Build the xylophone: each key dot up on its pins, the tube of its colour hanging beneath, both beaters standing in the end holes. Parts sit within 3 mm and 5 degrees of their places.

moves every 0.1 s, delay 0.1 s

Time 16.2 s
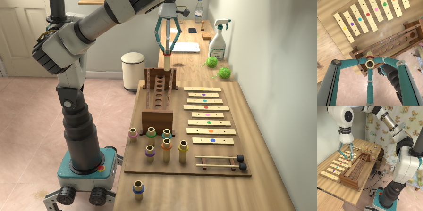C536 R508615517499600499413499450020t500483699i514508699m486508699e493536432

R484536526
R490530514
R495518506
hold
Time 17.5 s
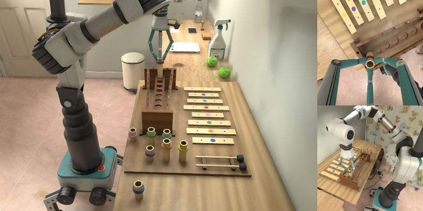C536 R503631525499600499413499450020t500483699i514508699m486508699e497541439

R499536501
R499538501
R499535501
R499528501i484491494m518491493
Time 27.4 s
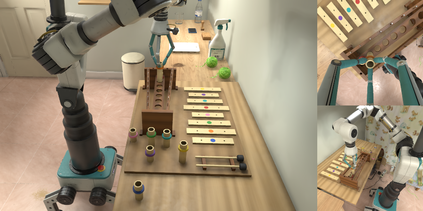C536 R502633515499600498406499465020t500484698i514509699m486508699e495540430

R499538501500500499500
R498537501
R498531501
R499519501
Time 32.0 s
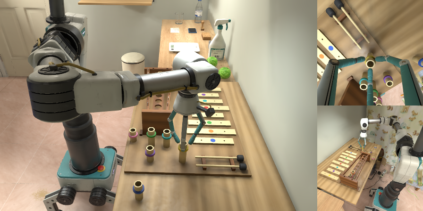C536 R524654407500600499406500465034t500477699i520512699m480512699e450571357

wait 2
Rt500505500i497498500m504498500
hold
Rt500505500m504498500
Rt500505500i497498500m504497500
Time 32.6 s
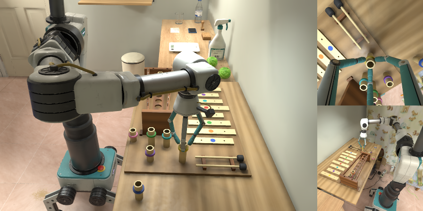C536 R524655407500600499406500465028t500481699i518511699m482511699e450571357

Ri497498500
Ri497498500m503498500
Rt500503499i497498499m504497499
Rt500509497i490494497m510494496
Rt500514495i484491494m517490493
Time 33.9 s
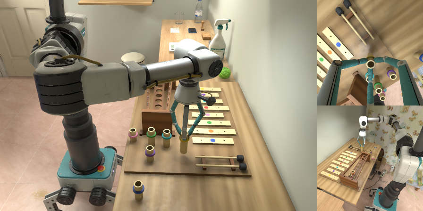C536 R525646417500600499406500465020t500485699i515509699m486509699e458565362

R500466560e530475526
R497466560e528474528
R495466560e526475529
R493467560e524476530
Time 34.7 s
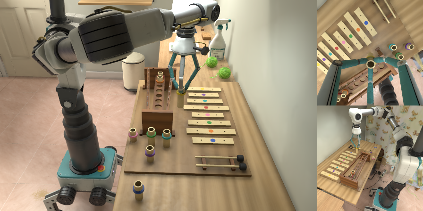C536 R522623458499600499406499465020t500485699i515509699m486509699e476547385

R481477562500500501500e518478538
R478482562e518480540
R476488563e517483541
R474496561e517487541
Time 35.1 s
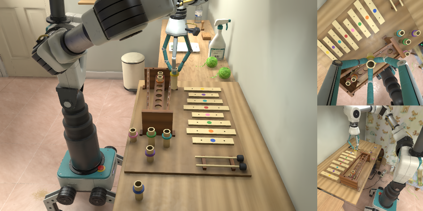C536 R516616478499600499406498465020t500485699i515509699m486509699e483539400

R471507559e517491541
R472520554e517496539
R474532545501500501500
R480536532
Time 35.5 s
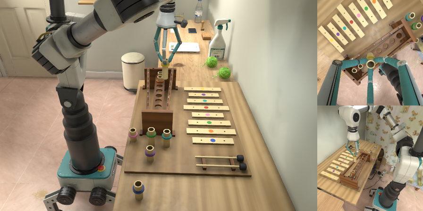C536 R506620498499600498406498465020t500485699i515509699m486509699e488536415

R488533519t500512496i483491494m516489493
R493524509
hold
hold
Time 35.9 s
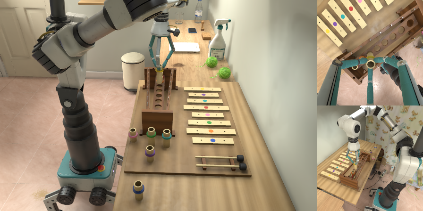C536 R502630504498600499406498466020t500485699i515509699m486508699e492539419

hold
hold
hold
R500500501499500499500
R501502501499500498500
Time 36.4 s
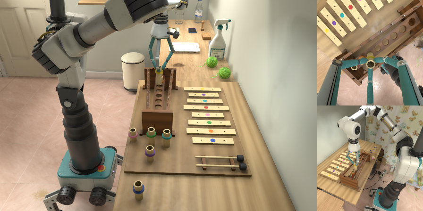C536 R502631504498600499406498465020t500485699i515509699m486508699e492540419

R500505502
R500508502
R499513501499500499500
R499519501
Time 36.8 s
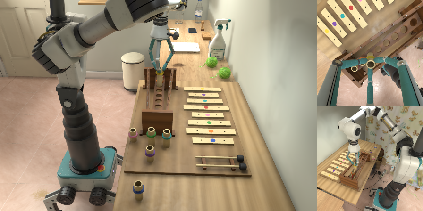C536 R503634505500600499406499466020t500485699i515509699m486508699e493540420

R499528501m517491493
R499534501
R499534501e509514503
R499528501
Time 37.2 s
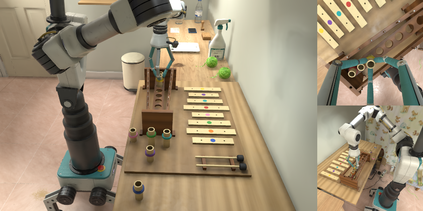C536 R503643505500600498406499466020t500485699i515509699m486509699e495543421

R498517501
hold
R499501501
hold
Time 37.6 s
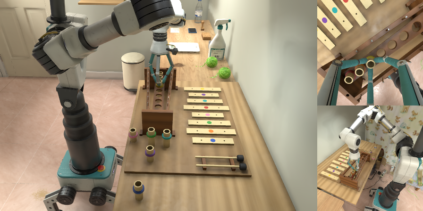C536 R503649505500600498406499465020t500485699i515509699m486509699e497546423

hold
R499498501t500506498i491495497m508495497
R499496501t500501500i500500501m500500501
R499488501t500499500i501500500m499500500
R499480499t500498500i501501500m499501500
R498473491t500498500i501501499m499501499
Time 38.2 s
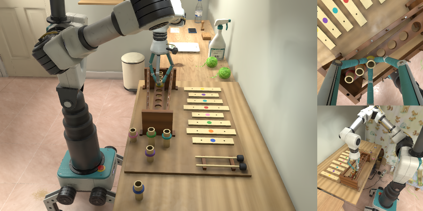C536 R503647505500600498406499465023t500484699i517510700m484510700e496545422

R497469479t500497500i502501500m498501500
R495470461t500494500i504502500m496502500
R493474445501500500500i503501500e470496439
R492482435t500496500m497501500e466504432
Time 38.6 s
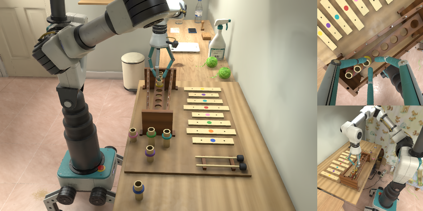C536 R502637496500600498406500465031t500479699i520512699m482512699e489542409

R491488431e462510431
R491495431e460516433
R491499431e456520435
R491503431e453525438
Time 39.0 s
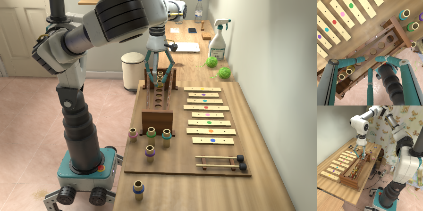C536 R500634475501600500406500465034t500476699i521512699m480512699e479544390

R492506431500500501500e450532441
R492511431e448536446
R491514433e446540450
R491519436e446540457
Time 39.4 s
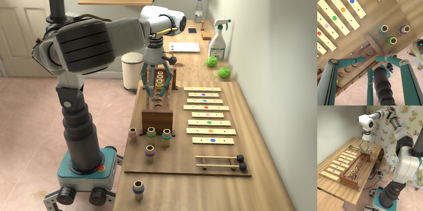C536 R497637447500600501406500465034t500476699i521512699m480512699e458557365

R492523442
R494524457
R496522473499500500500
R498514488
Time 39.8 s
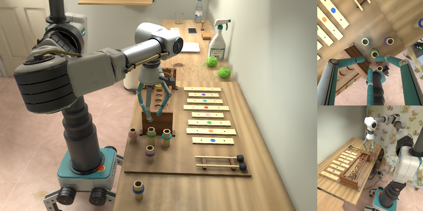C536 R495644428499600501406500465034t500476699i521512699m480512699e444569355

R499507496
hold
hold
hold
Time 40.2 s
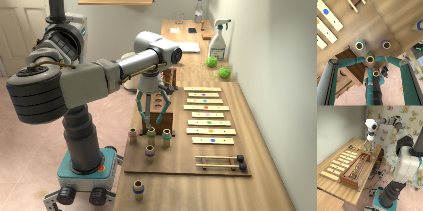C536 R495647426500600500406500465034t500476699i521512699m480512699e443570355

R499507501
R499516501
R499523501
R500522501500500499500e500514498
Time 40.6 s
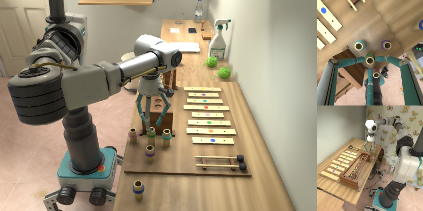C536 R495652426500600500406500465034t500476699i521512699m480512699e444571355

R499515502e498512497
R499507501e497508498
Re497504499
hold
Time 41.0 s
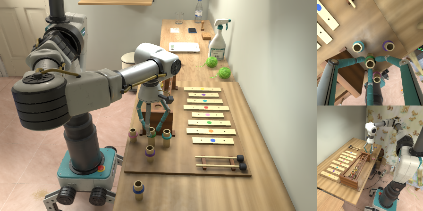C536 R495656426500600500406500465034t500476699i521512699m480512699e444574354

hold
Rt500502500i498499500m502499500
Rt500504500i496498500m504497500
hold
Rt500504500i496498500m504498500
Rt500504500i496498500m504498500
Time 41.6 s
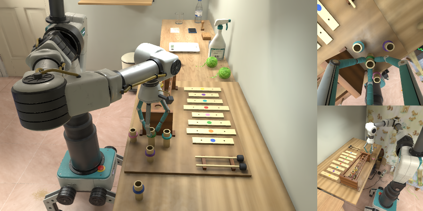C536 R495656426500600500406500465026t500480699i517510699m483510699e444574354

Rt500504500i497498500
Rt500502499i497498499m503498499
Rt500506497i491494496m509494496
Rt500511496i484491494m516491494
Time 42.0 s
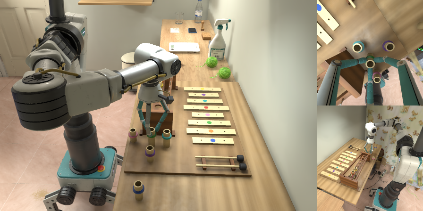C536 R495656426500600500406500465022t500482699i515509699m485509700e444574354

Rt500512496i484491494m516491494
R499497501m516491494
R499490501
R499480502
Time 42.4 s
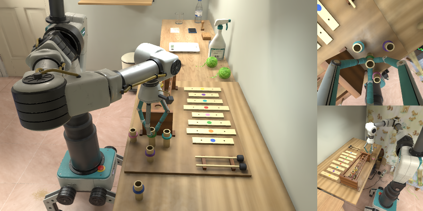C536 R495656426500600500406500465020t500483698i514508699m486508699e444574354

R499465502
R499452504
R500442508
R501439515
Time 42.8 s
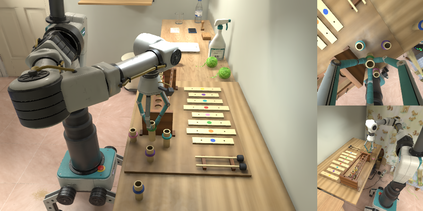C536 R495644427501600500406501465020t500483698i515508699m486508699e444570355

R502443527e519469516
R503450539499500501500e527461522
R505463550
R506475559
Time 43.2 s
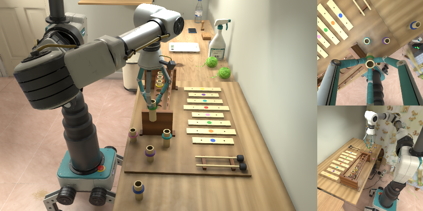C536 R496625436500600500406500465020t500483698i514508699m486508699e453557362

R506488564
R506497566e543473542
R506504566501500501500e542477545
R506509565
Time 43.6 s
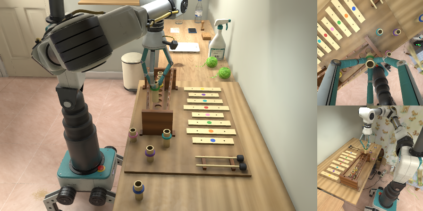C536 R499621457500600499406499465020t500483698i514508699m486508699e469546378

R506513564
R506515563
R505517560e535495550
R505518556e530496549
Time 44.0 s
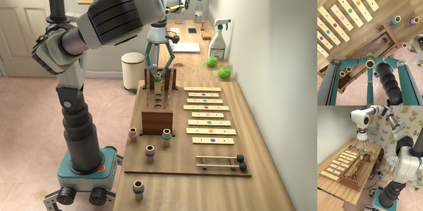C536 R501625476498600499406498465020t500483698i514508699m486508699e480543392

R503517543e523501538
R502515529e516505524
R500510515e509506511
Re503503503
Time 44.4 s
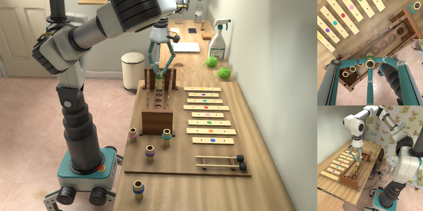C536 R502632493498600499406498465020t500483698i514508699m486508699e489542408

hold
Rt500511497i484492494m515490494
hold
hold
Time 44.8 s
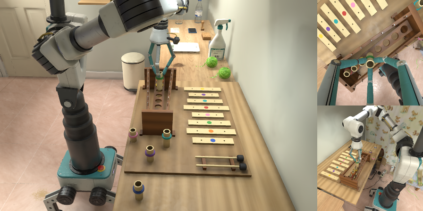C536 R502633494499600500406499465020t500483698i514508699m486508699e489542408

hold
R499501501499500500500
R498505501
R498510501
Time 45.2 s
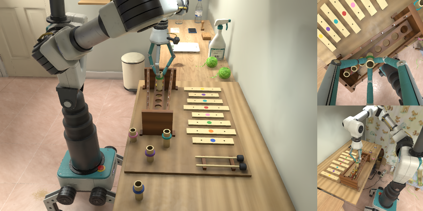C536 R502633494499600499406498465020t500483698i514509699m486508699e490542409

R499516501
R499525501
R499532501i484491494m516491494
R498532501
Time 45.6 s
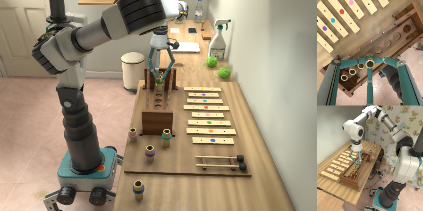C536 R502641494498600499406498465020t500483698i514509699m486508699e492546410

R499527501
R499516501
hold
R499502501
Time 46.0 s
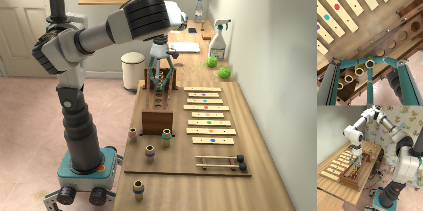C536 R502648494498600499406498465020t500483698i514508699m486508699e494549411

hold
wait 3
R499498501t500508498i488493496m512494496
R499496501t500503500i496498499m504498499
R499489501t500499500i501500500m499500500
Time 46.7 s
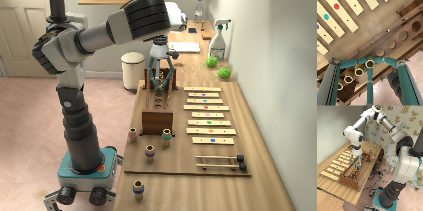C536 R502649494499600499406498465020t500483698i514508699m486508699e494549411

R499482500t500499500i501501500m499500500
R500474495t500498500i501501500m498501500
R500470486500499500500t500498500i502501500m498501500e485490481
R502471470t500497500i502501500m498501500e478493466
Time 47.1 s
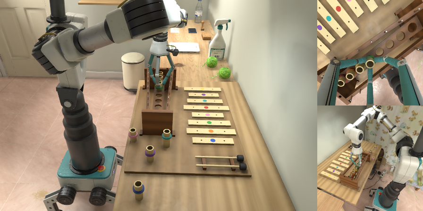C536 R502644493499600499406498465024t500481699i516510699m484509699e493547409

R503475455500498500500i503502500m497502500e472499453
R505482443500498500500t500498500m497502500e468507446
R505489438500497500500t500498500i502501500e465513443
R505495436e463517445
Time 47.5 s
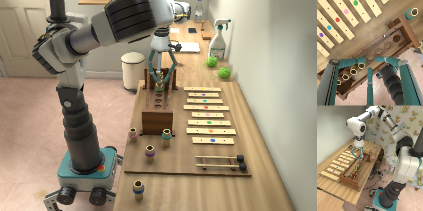C536 R504635480499600500407499464031t500478699i519511699m481511699e484546395

R505500436499497500500
R505505437i501500500
R505509438499497499500
R505514439e461528460
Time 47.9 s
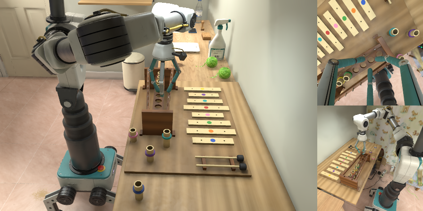C536 R506635457499600500408499461033t500477699i520512699m480512699e471552377

R505518440500498499500e460528464
R505522443500498500500
R504524450
R502524464499499500500
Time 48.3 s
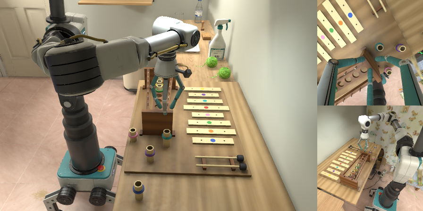C536 R509642434500600501409500458034t500477699i521512699m480512699e455564361

R501521478
R501513491
R500506498
hold
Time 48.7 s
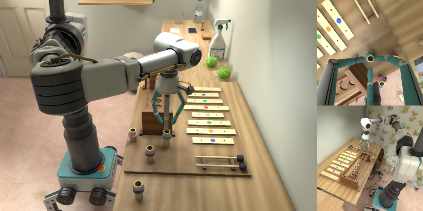C536 R510649426499600500409500458034t500477699i521512699m480512699e453568359

R499499501
hold
hold
R499507501
R499516501500499499500
